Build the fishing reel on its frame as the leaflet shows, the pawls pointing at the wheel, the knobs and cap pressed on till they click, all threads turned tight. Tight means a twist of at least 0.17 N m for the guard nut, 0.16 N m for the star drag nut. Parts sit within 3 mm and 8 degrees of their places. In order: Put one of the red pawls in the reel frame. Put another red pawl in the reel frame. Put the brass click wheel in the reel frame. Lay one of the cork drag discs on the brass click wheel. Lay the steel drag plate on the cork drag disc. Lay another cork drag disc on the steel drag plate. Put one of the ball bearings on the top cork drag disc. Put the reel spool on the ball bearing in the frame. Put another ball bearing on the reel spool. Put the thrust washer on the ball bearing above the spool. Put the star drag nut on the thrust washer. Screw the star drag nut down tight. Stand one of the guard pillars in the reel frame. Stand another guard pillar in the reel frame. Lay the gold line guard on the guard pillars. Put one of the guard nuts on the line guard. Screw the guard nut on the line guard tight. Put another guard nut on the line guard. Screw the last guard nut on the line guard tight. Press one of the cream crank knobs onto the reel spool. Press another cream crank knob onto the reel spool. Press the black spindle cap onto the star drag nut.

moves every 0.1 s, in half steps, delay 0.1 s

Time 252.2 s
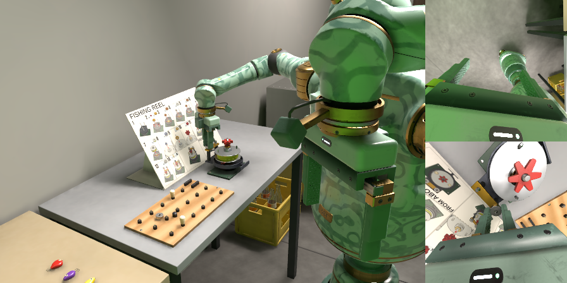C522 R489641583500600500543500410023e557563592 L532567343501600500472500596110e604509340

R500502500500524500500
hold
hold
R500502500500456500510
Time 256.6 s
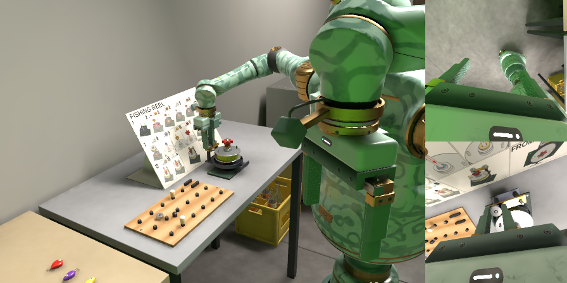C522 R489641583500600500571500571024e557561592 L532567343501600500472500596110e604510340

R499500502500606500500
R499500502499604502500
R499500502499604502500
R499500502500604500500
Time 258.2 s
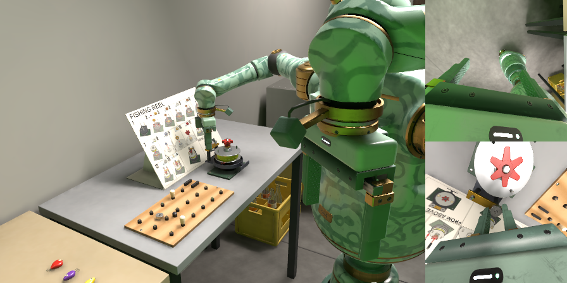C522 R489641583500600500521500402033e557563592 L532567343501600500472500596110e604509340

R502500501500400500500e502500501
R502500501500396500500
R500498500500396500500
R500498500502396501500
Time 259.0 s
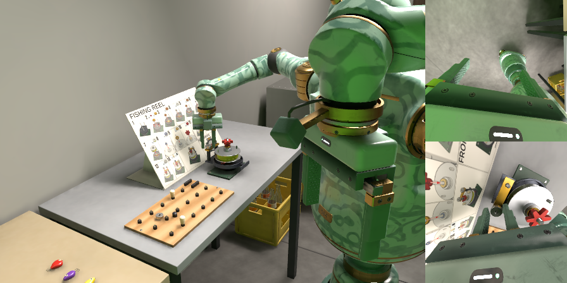C522 R489641583500600500599500513030e557562592 L532567343501600500472500596110e604510340

R501500498500396500500
R500500500502396501500
R500498500502396501500
R500498500500396500500e502502501
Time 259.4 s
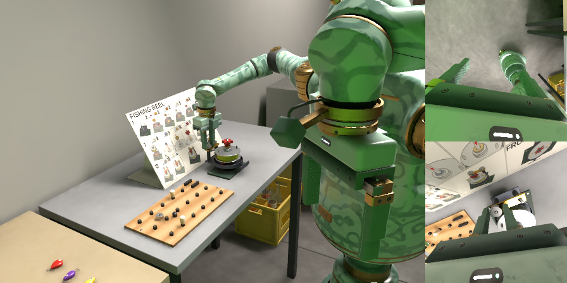C522 R489641583500600500563500578030e557561592 L532567343501600500472500596110e604510340

R500500500500396500500
R500500500500396500500
R502500501501396498500
R500498500500396500500
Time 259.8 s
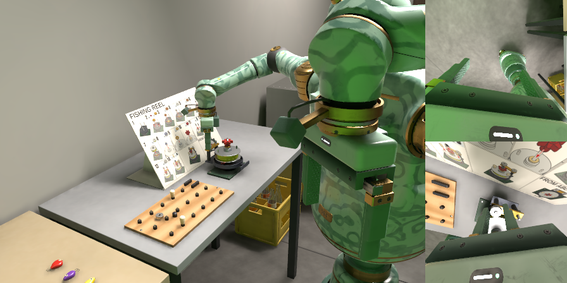C522 R489641583500600500492500600030e557560592 L532567343501600500472500596110e604509340

R500498500500396500500
R502498501500396500500e502504501
R500498500500396500500
R500498500502394501500
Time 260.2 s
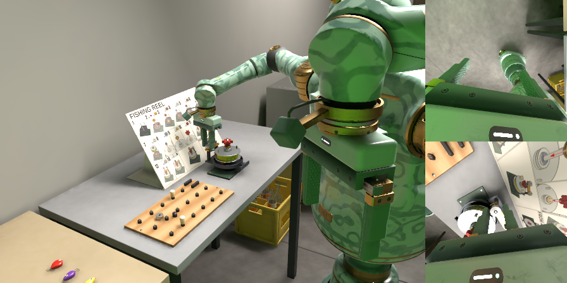C522 R489641583500600500425500566030e556560591 L532567343501600500472500596110e604509340

R501500498502396501500
R501500498500404500500
R500498500500438500500
R502500501500484500481
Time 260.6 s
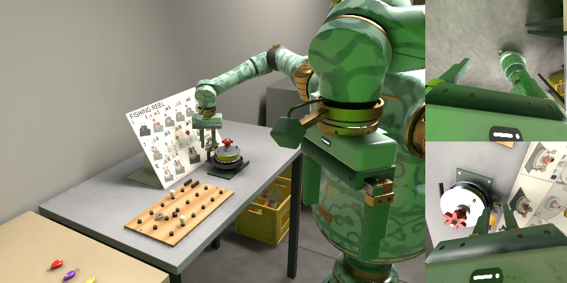C522 R489641583500600500400500501030e556559591 L532567343501600500472500596110e604509340

R500500500500538500500
R500500500500580500500
R500500500500602500500e502508501
R500500500500606500500
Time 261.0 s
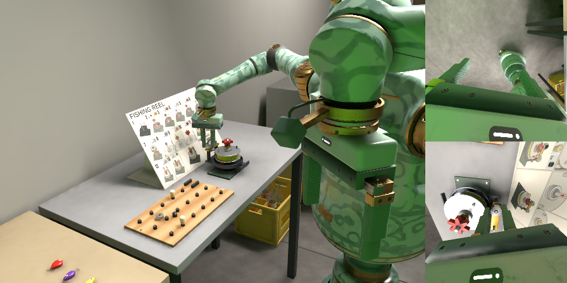C522 R489641583500600500406500535024e556559591 L532567343501600500472500596110e604509340

R500500500499606502500
R500500500499604502500
R500500500499604502500
R499500502500604500500e502508501
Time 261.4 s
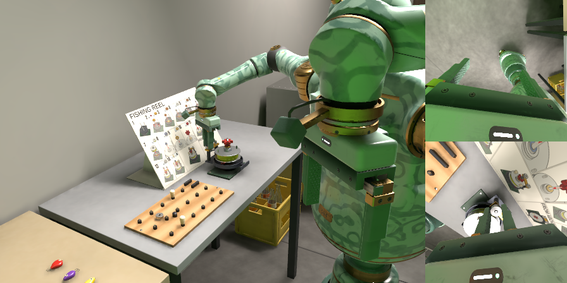C522 R489641583500600500457500590024e557559591 L532567343501600500472500596110e604509340

R497500501500604500500
R497500501499604502500
R499500502499604502500
R499500502499604502500
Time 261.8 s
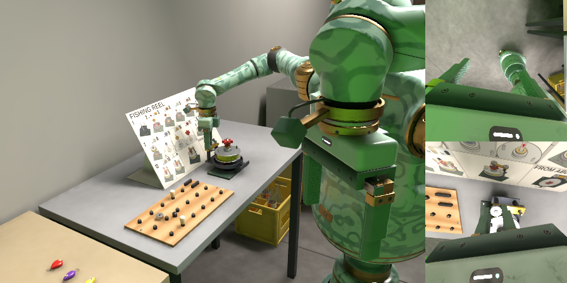C522 R489641583500600500531500595024e557560592 L533567343501600500472500596110e604509340

R499500502499604502500e502508501
R499500502499606502500
R499500502499606502500
R500500500499604502500
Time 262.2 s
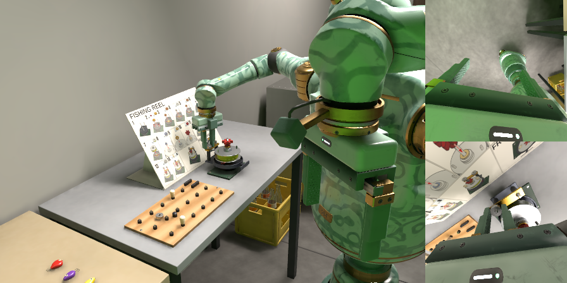C522 R489641583500600500588500548024e557561592 L532567343501600500472500596110e604510340

R500500500498606499500
R498500499498606499500e497508501
R498500499500606500500
R498500499499606502500
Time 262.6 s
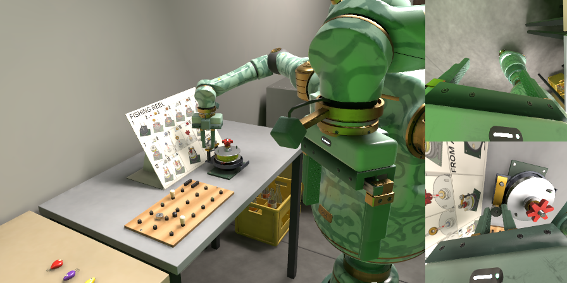C522 R489641583500600500597500474024e557562592 L532567343501600500472500596110e604510340

R500500500499606502500
R500500500500606500500
R500500500500608500500e502508501
R500500500500600500500
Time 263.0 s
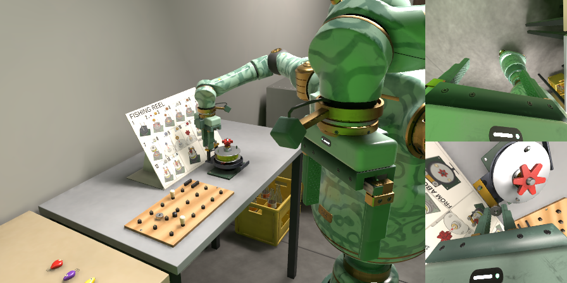C522 R489641583500600500552500414024e557562592 L532567343501600500472500596110e604510340

R502500501500564500500
hold
hold
hold
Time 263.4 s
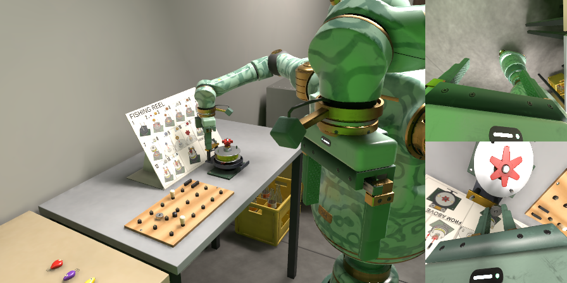C522 R489641583500600500517500401024e558563592 L532567343501600500472500596110e604510340

hold
hold
R502502501
hold
hold
R502502501500502500510
R502502501500502500506
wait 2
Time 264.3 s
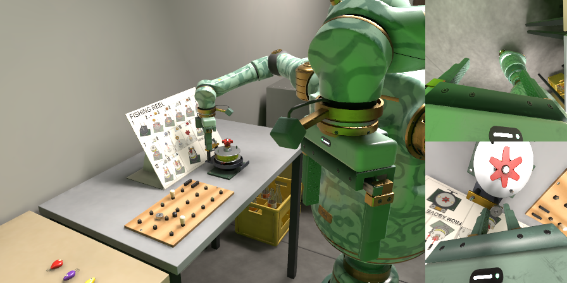C522 R489641583500600500516500401030e558563592 L532567343501600500472500596110e604510340

R500498500
hold
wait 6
R500478500
R498458496500498500500
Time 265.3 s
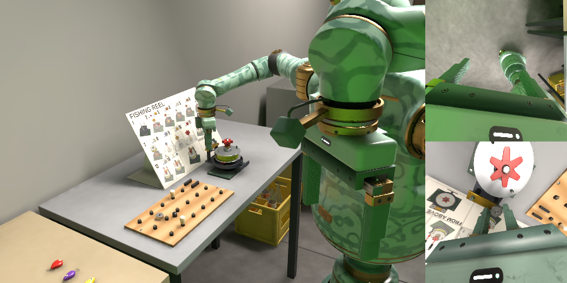C522 R489641583500600500516500401030e558563592 L532567343501600500472500596110e604510340

R492454479500486500500
R485464460500474500503
R477486449500466500500
R475504445500462500500
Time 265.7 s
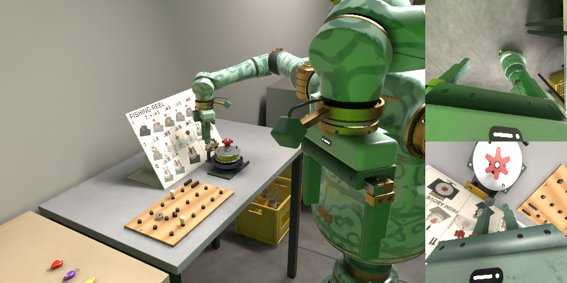C522 R487633577500600500528500404030e557562592 L532567343501600500472500596110e604510340

R474514442498462499500
R476514440498462499500
R476516440500462500500
R476514440500460500500
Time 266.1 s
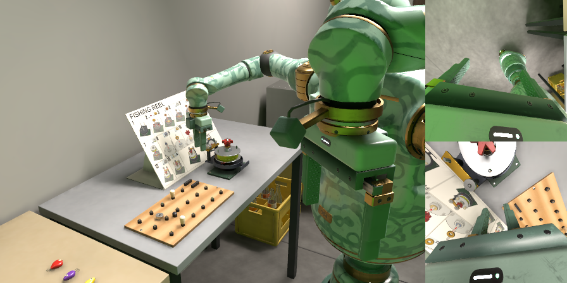C522 R481635565501600500554500416033e549563590 L532567343501600500472500596110e604510340

R476514440500460500500
R476514440500462500500
R476516440500462500500
R473516441499462502500e450500479
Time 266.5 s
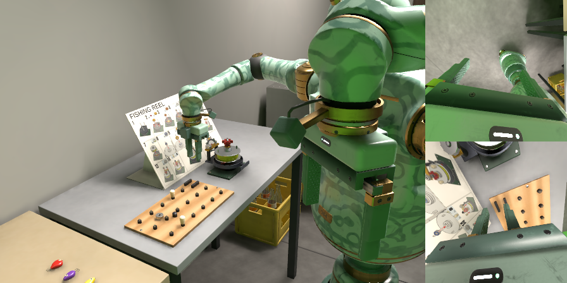C522 R476639552501600500576500435033e539565586 L532567343501600500472500596110e604510340

R474514442499462502500e452498475
R474512442500462500500e451502472
R477516441500462500500
R474514439500460500500
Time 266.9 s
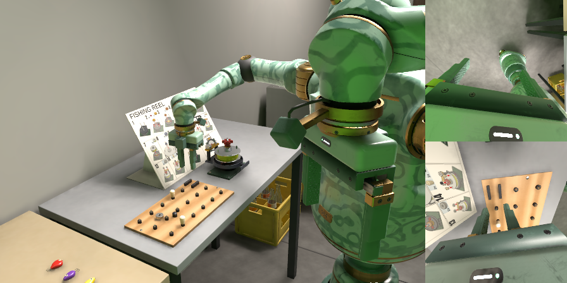C522 R471642540501600500591499459033e528565581 L532567343501600500472500596110e604510340

R476514440500460500500
R474514442497462501500
R474514442497462501500
R474514442500462500500
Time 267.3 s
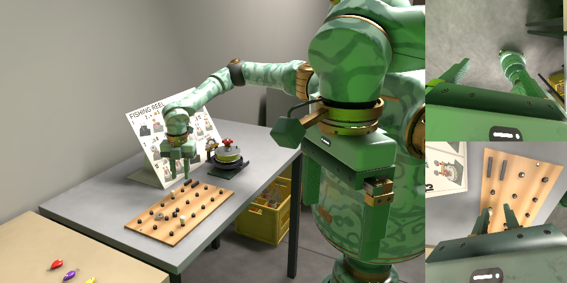C522 R465646528501600499599499486033e518567574 L532567343501600500472500596110e604510340

R476514440500462500500
R476516440499462502500
R477514441499462502500
R477514441500462500500
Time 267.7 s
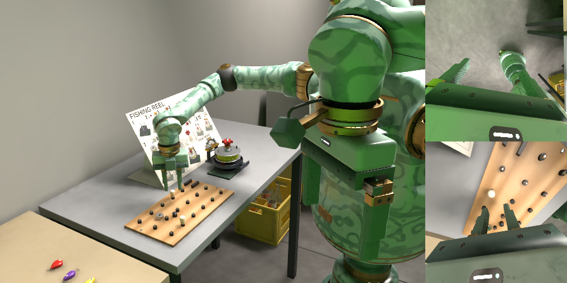C522 R460649515501600500599499515033e509569565 L532567343501600500472500596110e604510340

R474514442500462500500
R474514442499460502500
R476514440499460502500
R478516444499464502500
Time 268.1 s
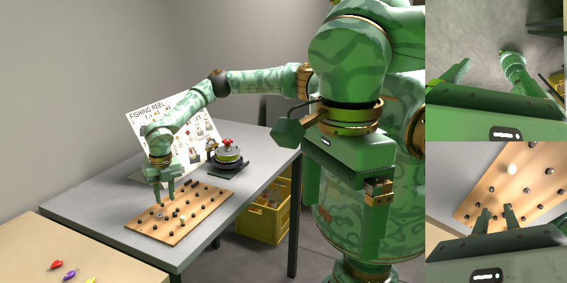C522 R455652502501600499590499543033e502571554 L532567343501600500472500596110e604510340

R482516456500472500500
R489512472500482500500
R494506487499490502500
hold
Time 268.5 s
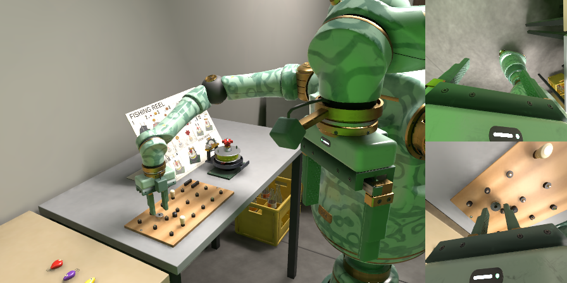C522 R451655494501600500581499558033e497573544 L532567343501600500472500596110e604510340

hold
hold
hold
R502514501500502500500
R502526501502502501500
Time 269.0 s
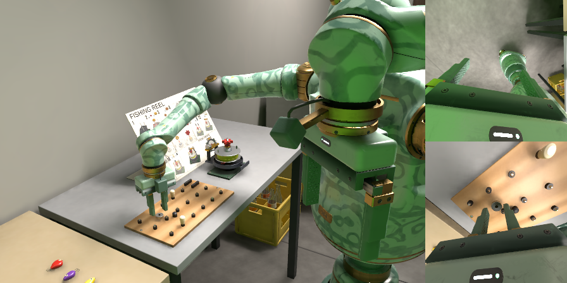C522 R451655494501600499581500559033e497574544 L532567343501600500472500596110e604510340

R502526501
R500518500
R499510502
hold
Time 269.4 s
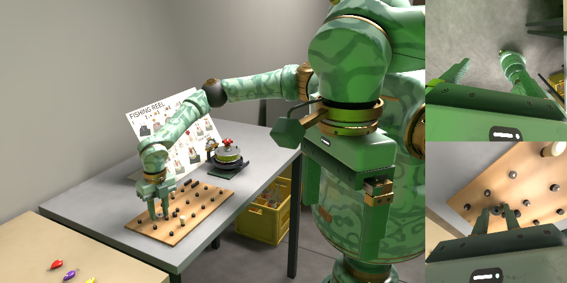C522 R451660494500600500581500558033e497576542 L532567343501600500472500596110e604510340

hold
R503500499500500500478
hold
hold
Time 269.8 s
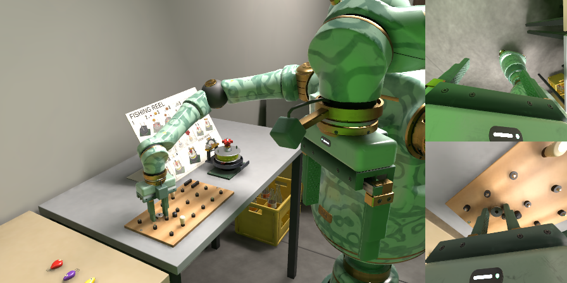C522 R451661494500600500581500558031e497577542 L532567343501600500472500596110e604510340

hold
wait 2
R501482503
R503466507500498500500
R514462530500486500500
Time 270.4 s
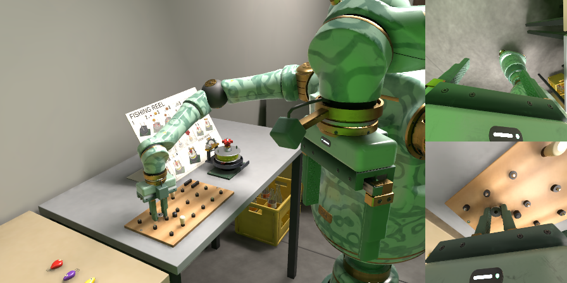C522 R451660494500600500581500558023e497576543 L532567343501600500472500596110e604510340

R528464557500472500500
R536470576500464500500
R536476579500462500500
R538480580501462498500
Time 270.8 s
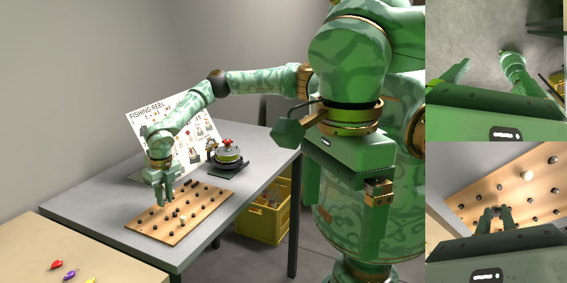C522 R456652505500600500570500571023e502570554 L532567343501600500472500596110e604510340

R538480580501462498500
R536480579500462500500
R538482580500462500500
R538480580501462498500
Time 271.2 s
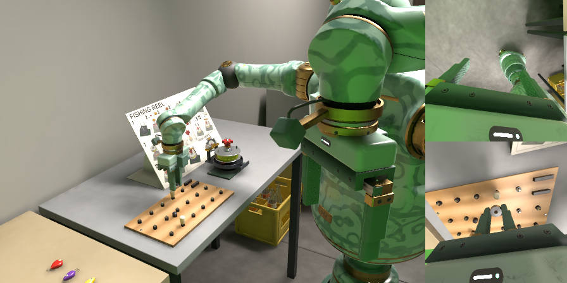C522 R464648521500600500547500588023e513567568 L532567343501600500472500596110e604510340

R536480579501462498500
R536480579501462498500
R538480580500462500500
R538480580500462500500
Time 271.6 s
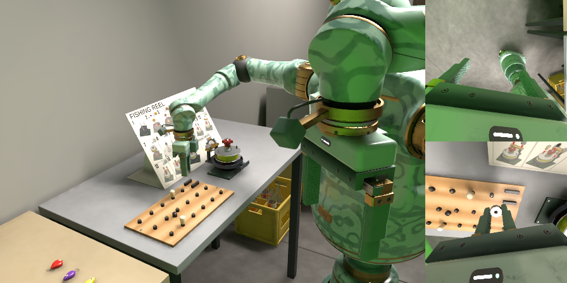C522 R471644538500600500521500598023e526565580 L532567343501600500472500596110e604510340

R536480579501462498500
R536480579501462498500
R536480579500462500500
R538480580500462500500
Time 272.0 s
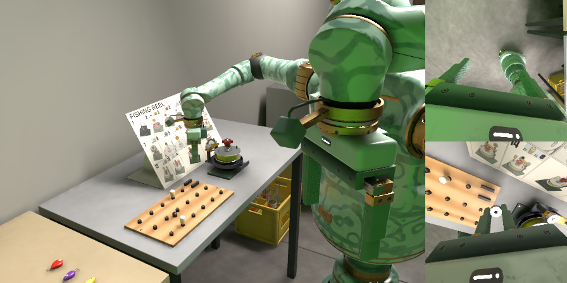C522 R479640555500600500493500600023e541565587 L532567343501600500472500596110e604510340

R538480580500460500500
R537482577501460498500
R536480579501462498500e558506509 Le500498500
R536480579500462500500
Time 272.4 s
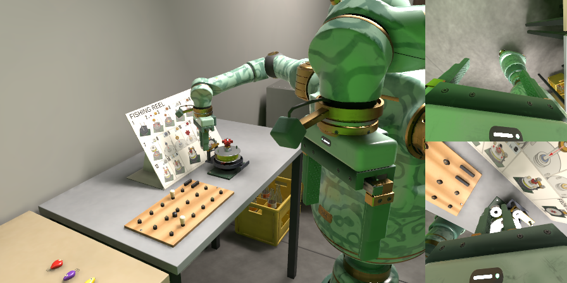C522 R487636572500600499466501594023e555565591 L532567343501600500472500596110e604510340

R536482579500462500500
R537486577503462499500
R533494569502466501500
R521510543500478500500
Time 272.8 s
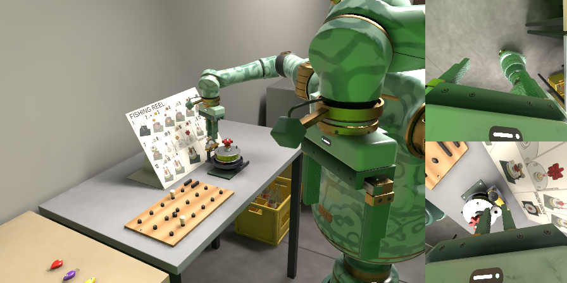C522 R494632588500600499441501581023e566565592 L532567343501600500472500596110e604509340

R507520519
R501516503
hold
hold
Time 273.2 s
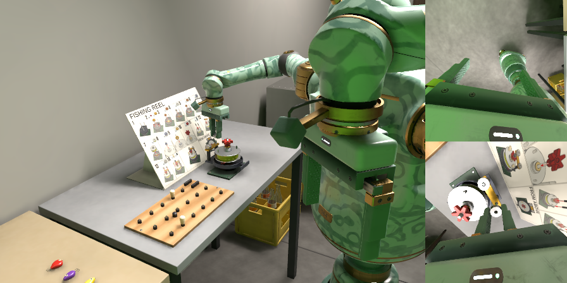C522 R497635594501600499434501575023e568565592 L532567343501600500472500596110e604509340

hold
hold
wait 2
R500508500
R500514500e497512501
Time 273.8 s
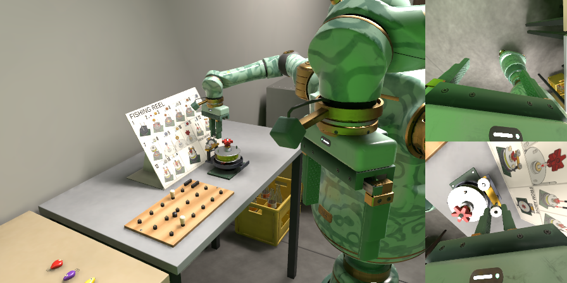C522 R497635594501600499434501575023e568565593 L532567343501600500472500596110e604509340

R497514501e496510500
R497512501
R500510500
R501508498
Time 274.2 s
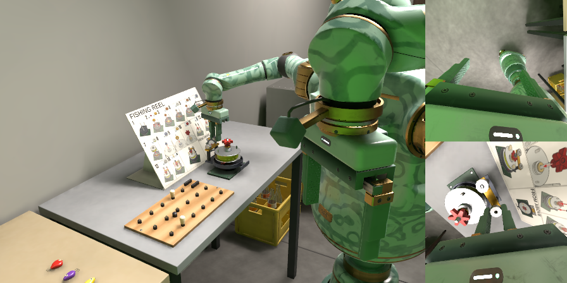C522 R496638594501600499434501575023e567566592 L532566343501600500472500596110e604509340

hold
hold
hold
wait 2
R500504500
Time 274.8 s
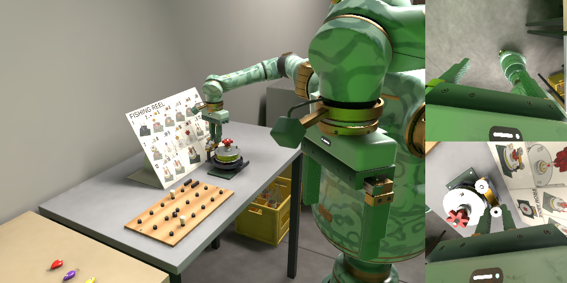C522 R497639594501600499434501575023e567566592 L532567343501600500472500596110e604509340

R500508500
R500510500
R501508498500506500500
R501504498500544500500
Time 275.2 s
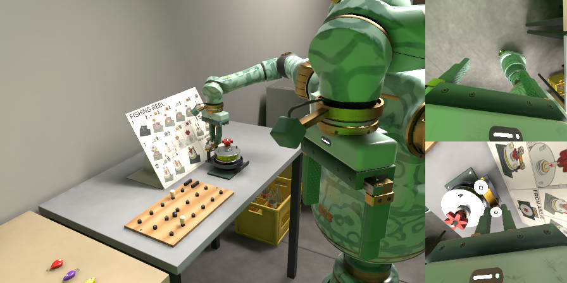C522 R497641594501600499434501575023e566566592 L532567343501600500472500596110e604509340

R501504498500584500500e502508501
R501504498500596500500
R501502498500590500500e503514499
R501500498500586500500
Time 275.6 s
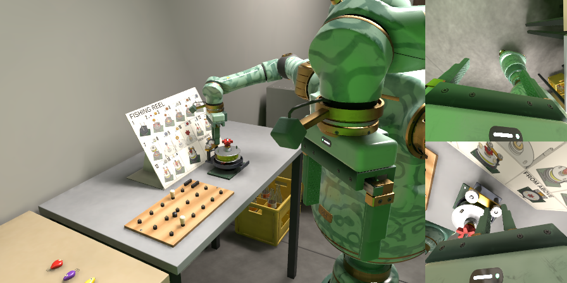C522 R497641594500600500483500599023e567567592 L532567343501600500472500596110e604510340

R500500500498586499500
R500498500497586501500e503512499 Le500496500
R500496500499586502500
R500496500500584500500
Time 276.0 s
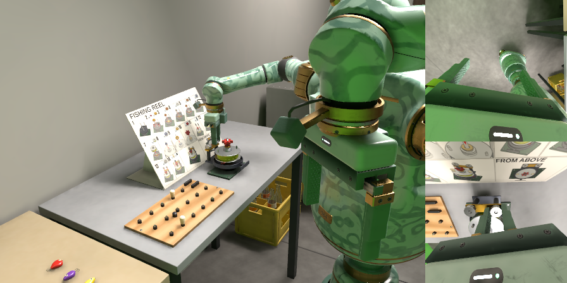C522 R497641594500600499544501590023e567569592 L532566343501600500472500596110e604510341

R501494498500578500500e504514498
R501494498500550500500
hold
hold
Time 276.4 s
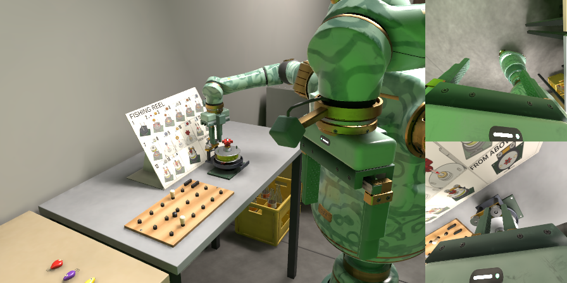C522 R497641594500600500579500562023e568572592 L532566343501600500472500596110e604509340

hold
R500494500499542502500
R501496498499586502500
R501496498500604500500e504516498
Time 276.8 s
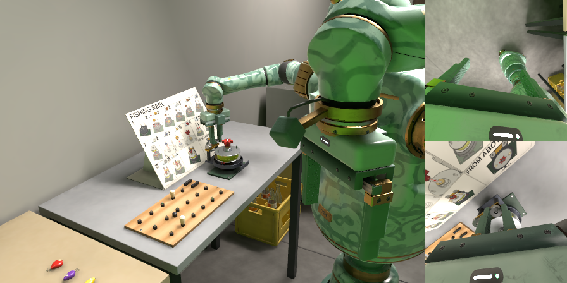C522 R497641594500600499590501545023e568572592 L532567343501600500472500596110e604509340

R501496498500604500500
R501498498499606502500e507520497
R501498498499606502500e505524496
R501498498498606499500
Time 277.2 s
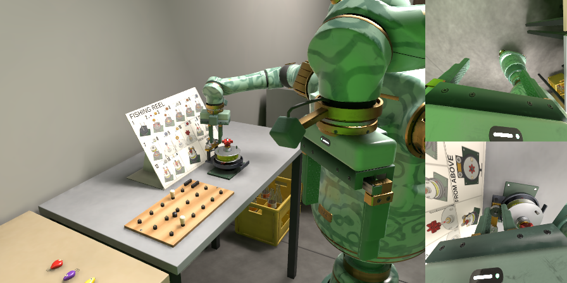C522 R496641594499600500595501470023e569575591 L532567343501600500472500596110e604509340

R501500498498604499500e503522495
R501500498499604502500
R501500498499606502500e501508498
R502502497500606500500
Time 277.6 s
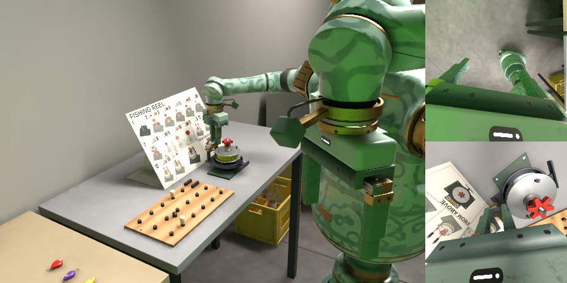C522 R496641594499600501548501412023e569580590 L532566343501600500472500596110e604509340

R502502497498598499500e502514497
R502502497498562499500
hold
hold
